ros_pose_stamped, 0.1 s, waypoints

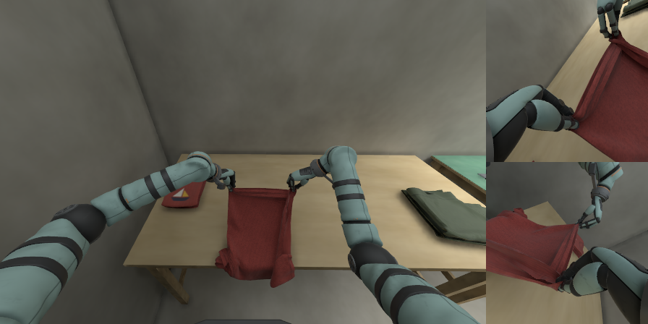R 538 -201 203, 11 6 -99, 15 99 8, 0, tips 10 37 104, 18 40 105, 3 42 106. L 540 46 204, -5 -16 -99, -85 52 -4, 0, tips 14 -35 106, 19 -44 106, 4 -38 105. Base. Head 0 36. Camera 101 0 683, 78 0 -62, 0 -100 0
right_pose: {position: {x: 0.5377, y: -0.2013, z: 0.2032}, orientation: {x: 0.078, y: 0.995, z: 0.034, w: 0.052}}
right_gripper: {position: 0.0000}
right_thumb: {thumb_x: 0.0099, thumb_y: 0.0367, thumb_z: 0.1044}
right_index: {index_x: 0.0179, index_y: 0.0396, index_z: 0.1046}
right_middle: {middle_x: 0.0027, middle_y: 0.0424, middle_z: 0.1061}
left_pose: {position: {x: 0.5398, y: 0.0459, z: 0.2037}, orientation: {x: 0.484, y: -0.871, z: 0.057, w: 0.059}}
left_gripper: {position: 0.0000}
left_thumb: {thumb_x: 0.0136, thumb_y: -0.0350, thumb_z: 0.1056}
left_index: {index_x: 0.0190, index_y: -0.0441, index_z: 0.1062}
left_middle: {middle_x: 0.0035, middle_y: -0.0384, middle_z: 0.1054}
base: {forward: 0.0000, left: 0.0000, turn_left: 0.000}
head: {pan: 0.000, tilt: 0.627}

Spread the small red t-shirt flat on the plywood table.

right_pose: {position: {x: 0.5632, y: -0.2025, z: 0.1832}, orientation: {x: 0.122, y: 0.991, z: 0.030, w: 0.049}}
right_thumb: {thumb_x: 0.0182, thumb_y: 0.0712, thumb_z: 0.0833}
right_index: {index_x: 0.0148, index_y: 0.0171, index_z: 0.0914}
right_middle: {middle_x: 0.0040, middle_y: 0.0292, middle_z: 0.0982}
left_pose: {position: {x: 0.5668, y: 0.0471, z: 0.1827}, orientation: {x: 0.495, y: -0.866, z: 0.055, w: 0.049}}
left_thumb: {thumb_x: 0.0178, thumb_y: -0.0741, thumb_z: 0.0829}
left_index: {index_x: 0.0141, index_y: -0.0167, index_z: 0.0907}
left_middle: {middle_x: 0.0045, middle_y: -0.0260, middle_z: 0.0972}
base: {forward: -0.0001, left: 0.0002, turn_left: 0.000}
head: {pan: 0.000, tilt: 0.634}
